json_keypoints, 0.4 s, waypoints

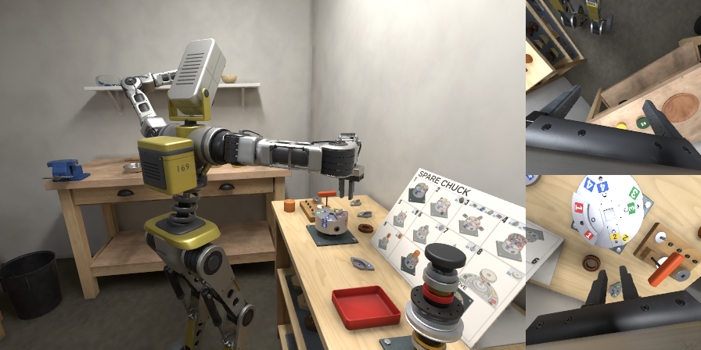R 397 -434 134, 8 0 -100, 2 100 0, 23. L 331 316 410, 0 0 -100, 0 100 0, 110. Base. Camera -552 -799 509, 74 60 -28, 62 -78 -3
{"right": {"points": [387.6, -433.4, 253.3, 396.8, -455.3, 133.8, 397.9, -412.4, 133.7]}, "left": {"points": [331.3, 315.6, 530.4, 331.2, 380.6, 410.4, 331.4, 250.6, 410.4]}, "base": [0.0, 0.0, 0.000]}

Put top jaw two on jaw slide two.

{"right": {"points": [525.0, -403.2, 249.6, 552.7, -425.8, 133.0, 554.1, -382.9, 132.9]}, "left": {"points": [331.3, 315.8, 530.4, 331.2, 380.7, 410.4, 331.4, 250.7, 410.4]}, "base": [-0.1, 0.0, 0.000]}
